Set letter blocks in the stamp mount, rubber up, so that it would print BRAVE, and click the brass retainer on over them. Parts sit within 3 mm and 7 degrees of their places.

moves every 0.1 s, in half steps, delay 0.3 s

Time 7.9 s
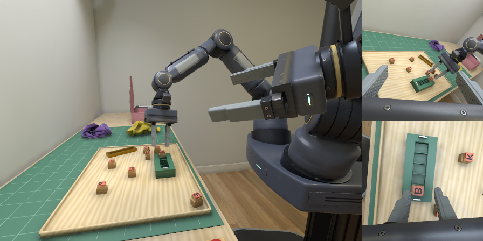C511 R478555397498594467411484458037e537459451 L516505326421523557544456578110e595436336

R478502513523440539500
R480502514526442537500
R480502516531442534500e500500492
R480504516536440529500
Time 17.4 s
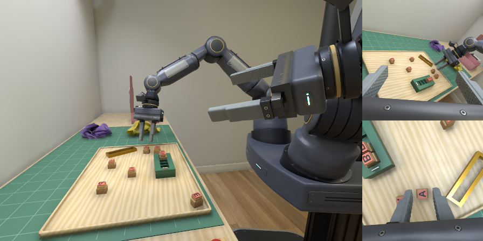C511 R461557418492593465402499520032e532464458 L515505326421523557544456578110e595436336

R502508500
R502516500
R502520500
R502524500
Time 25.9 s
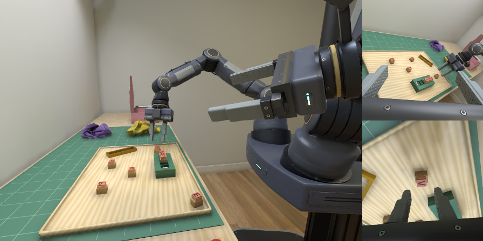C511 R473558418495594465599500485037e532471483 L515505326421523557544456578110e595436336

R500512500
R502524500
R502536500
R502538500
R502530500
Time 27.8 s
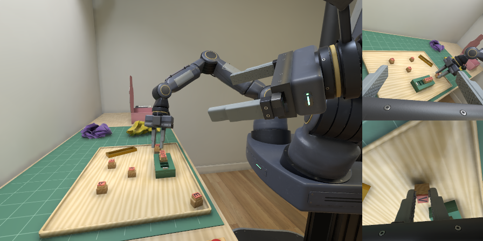C511 R473564418495594466599500484023e530474482 L515505326421523557544456578110e595436336

R507474465500572500500
R507482465500576500500
R507490465500576500500
R508492467500578502500
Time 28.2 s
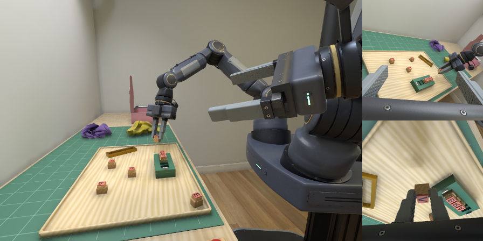C511 R473553413483594470587500452023e536464477 L516505326421523557544456578110e595436336

R510494467500576502500
R510494467498576501500
R510498467498576500500e520490408
R511500470500576500500e517500412
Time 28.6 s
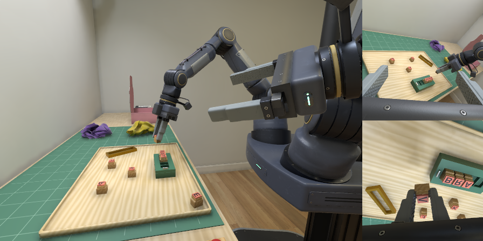C511 R474551406470594483550501414023e542454461 L515505326421523557544456578110e595436336

R512498468500578500500e518506410
R514498468500578500500
R514498468498578501500
R516500469500576502500
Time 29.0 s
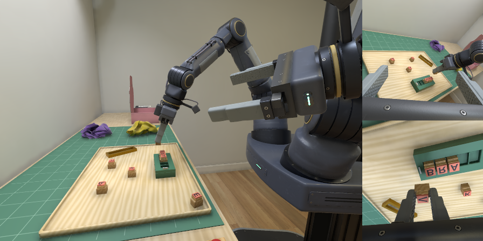C511 R476551399465594501499501400023e547451442 L515505326421523557544456578110e595436336

R516500469500574500500
R516500467498574500500
R516502467498576500500
R518504467500576502500
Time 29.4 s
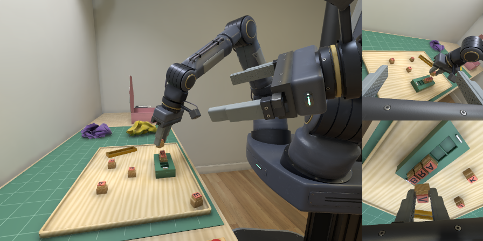C511 R479551392470594519447500415023e550455424 L515505326421523557544456578110e595436336

R518508469500568502500
R517510471500560500500
R510512484500540500500
R506512491498524500500
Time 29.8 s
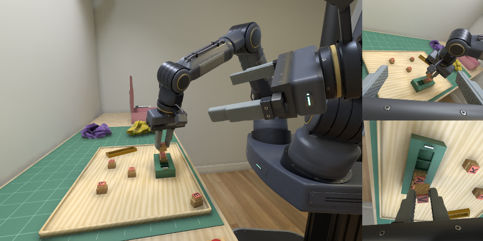C511 R482552385484594531411500454023e549463411 L515505326421523557544456578110e595436336

R503506497498510500500
R502502500
hold
hold
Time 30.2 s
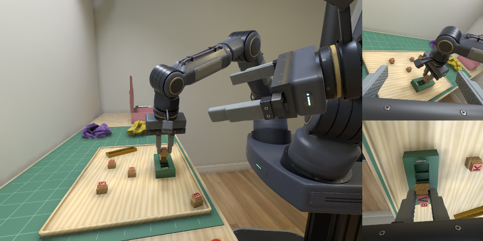C511 R484554382493594534402500479023e547470405 L515505326421523557544456578110e595436336

R501506502500502502500
R501514502
R501524502
R501528502
R501528502
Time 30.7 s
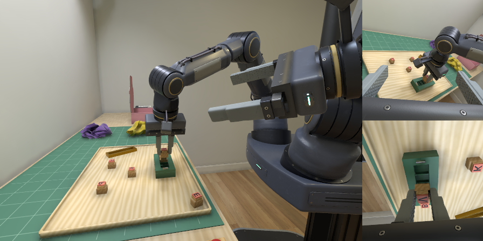C511 R484555382493594534402500480023e547471405 L516505326421523557544456578110e595436336

R502522500
R502514500
R502510500
hold
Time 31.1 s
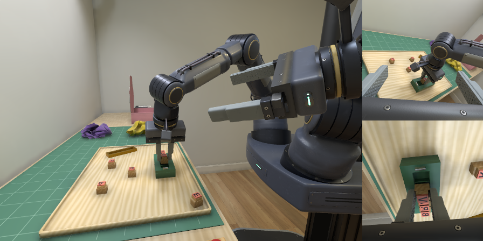C511 R484561382493594534402500480023e546473404 L515505326421523557544456578110e595436336

hold
R502500500500500500514
hold
hold
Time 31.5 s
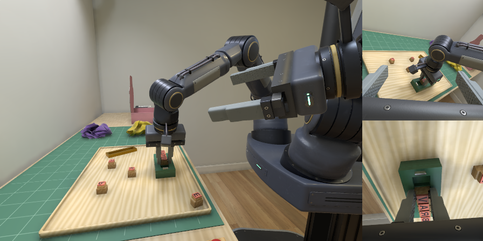C511 R484563382493594535402500480023e546474404 L516505326421523557544456578110e595436336

hold
hold
R501488502
R502474499498500501500
R508456485495494513500
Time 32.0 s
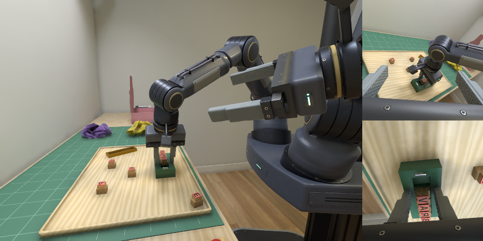C511 R484563382493594535402500480037e546475403 L515505326421523557544456578110e595436336

R514448466488488524500
R525462438471480534500
R533482417454474536500
R546502406439470520500
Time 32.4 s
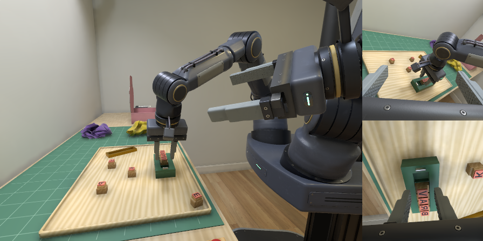C511 R484557380487594532403494478037e548471404 L515505326421523557544456578110e595436336

R550508405435470498500
R556512405441470473500
R562510408453470456500
R556508423472474448500e401554542
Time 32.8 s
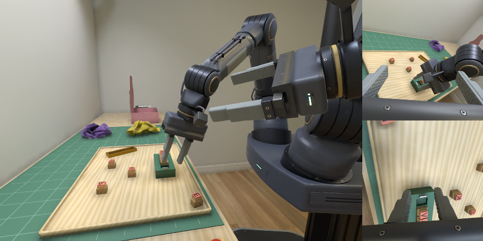C511 R492555363467594496411468468037e560458408 L516505326421523557544456578110e595436336

R551506434489476446500
R538504456500482459500
R525502475504488474500
R515500491
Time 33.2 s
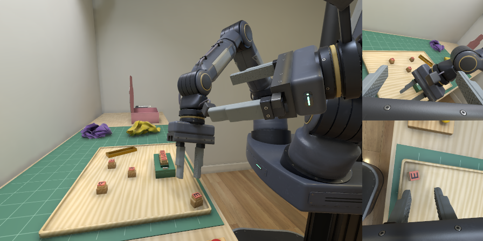C511 R504557345500594466410485458037e546460420 L515505326421523557544456578110e595436336

R504500499501498496500
hold
hold
hold
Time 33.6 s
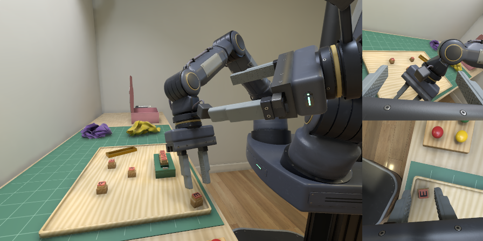C511 R508557340517593469412500452037e539469417 L515505326421523557544456578110e595436336

hold
R501498502498500500495
hold
R502498500500500500500
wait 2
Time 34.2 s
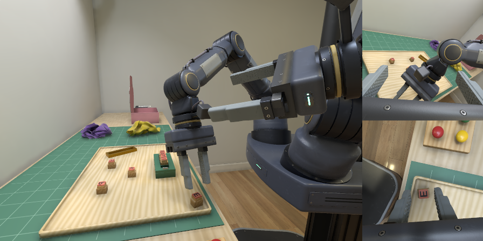C511 R508558340517593468413500451037e538470417 L515505326421523557544456578110e595436336

R501498502
R501500502
R500506502
R500516502500498500500
R500524502
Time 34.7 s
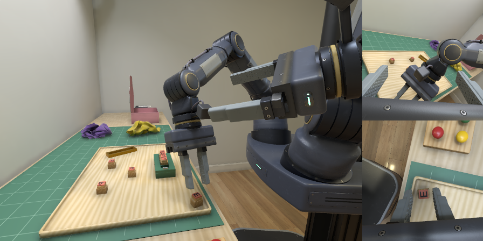C511 R508558340518593469413500451032e538470417 L515505326421523557544456578110e595436336

R500530502
R500532502
R502526500
R502518500
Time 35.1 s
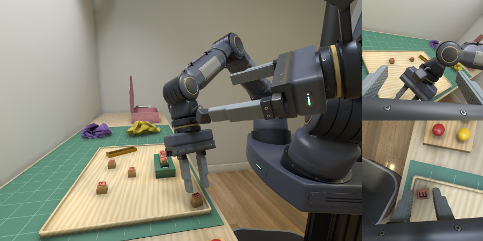C511 R507561340518593469413500451032e537472417 L515505326421523557544456578110e595436336

R502510500500500500482
R501504502
R501500502
hold
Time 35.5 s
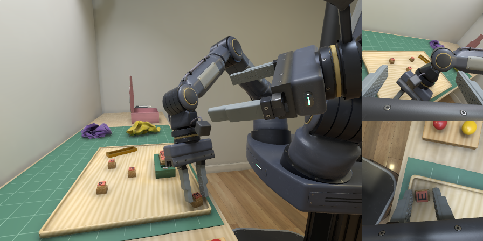C511 R507566340518593469413500451032e536474415 L515505326421523557544456578110e595436336

hold
hold
hold
hold
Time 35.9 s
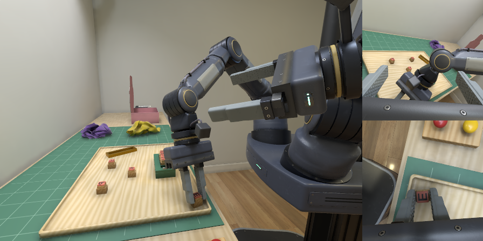C511 R507567340518593469413500451023e536475415 L515505326421523557544456578110e595436336

R502488500
R501474502
R501450504
R497434514500504500500
R479432536498510500500
R463448565498516500500
R451470583496520499500
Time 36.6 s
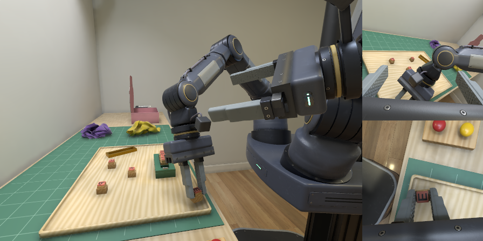C511 R507562340518593469413500451023e537472416 L515505326421523557544456578110e595436336

R447484590496522499500
R445496590497522497500
R445498590498522500500
R451504583498522500500
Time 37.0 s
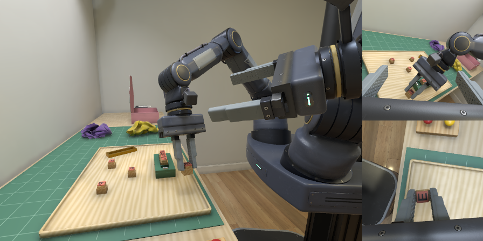C511 R500552351515593466408500460023e538465426 L515505326421523557544456578110e595436336

R461510567498518500500
R474516547498512500500
R488516526
R498510510
